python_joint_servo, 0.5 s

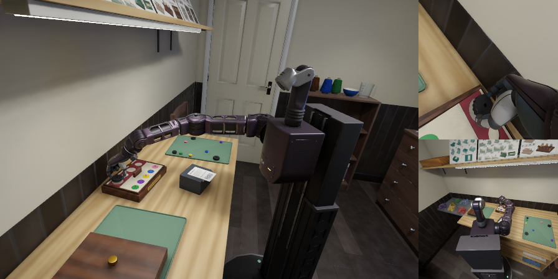R joints 86 23 -98 44 73 -49 38, 715 -190 69, 0 0 -100, 99 -12 0, 25, tips 13 14 104, 13 65 105, 5 38 54, -8 35 48, -18 35 44. Torso joints 652. Base. Camera 566 743 669, -24 -88 -41, -97 22 8
arm.servo_j([1.505, 0.398, -1.719, 0.766, 1.269, -0.859, 0.662])
arm.gripper.move(0.025)
arm.move_thumb(0.013, 0.014, 0.104)
arm.move_index(0.013, 0.065, 0.105)
arm.move_middle(0.005, 0.038, 0.054)
arm.move_ring(-0.008, 0.035, 0.048)
arm.move_little(-0.018, 0.035, 0.044)
torso.move(0.652)
base.move(0.000, 0.000, 0.000)

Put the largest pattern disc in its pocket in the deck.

arm.servo_j([1.499, 0.398, -1.720, 0.768, 1.262, -0.851, 0.668])
arm.gripper.move(0.010)
arm.move_thumb(0.013, 0.021, 0.103)
arm.move_index(0.014, 0.057, 0.104)
arm.move_middle(0.005, 0.037, 0.054)
arm.move_little(-0.018, 0.034, 0.044)
